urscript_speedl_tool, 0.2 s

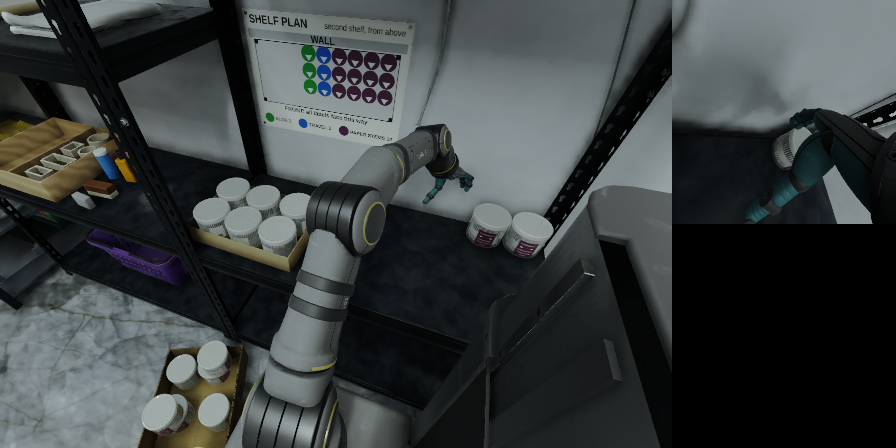R 278 510 613, 0 100 0, 89 0 45, 81, tips 12 -24 95, 18 102 96, 3 103 97. Base. Head -69 45. Camera 1182, 0 71 71, 100 0 0

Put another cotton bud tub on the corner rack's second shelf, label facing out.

speedl(in_tool([0.060, -0.142, -0.006, 0.06, -0.09, -0.46]), a=5)
rq_move(0)
set_thumb([0.000, 0.000, 0.000])
set_index([0.000, 0.000, 0.000])
set_middle([0.000, 0.000, 0.000])
set_base([0.000, 0.000, 0.00])
set_head([0.00, 0.00])
